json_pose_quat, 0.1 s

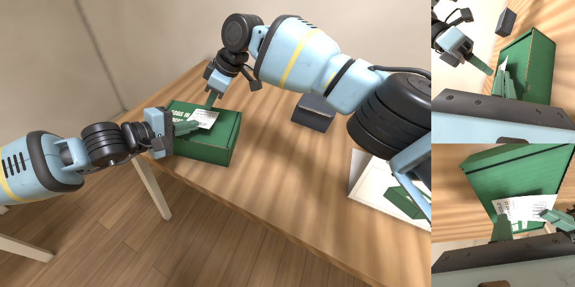R 648 25 978, 9 37 -92, -96 27 2, 0. L 563 64 971, 60 -75 -28, -33 9 -94, 0. Base. Head 1 47. Camera 197 1 1299, 68 1 -74, 1 -100 0
{"right": {"position": [0.648, 0.025, 0.978], "rotation": [0.150, -0.591, 0.783, 0.125], "gripper": 0.000}, "left": {"position": [0.563, 0.064, 0.971], "rotation": [0.138, -0.340, 0.724, -0.584], "gripper": 0.000}, "base": [0.000, 0.000, 0.000], "head": [0.010, 0.828]}

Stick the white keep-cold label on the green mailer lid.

{"right": {"position": [0.647, 0.025, 0.966], "rotation": [0.146, -0.593, 0.783, 0.118]}, "left": {"position": [0.562, 0.064, 0.966]}, "head": [0.012, 0.829]}
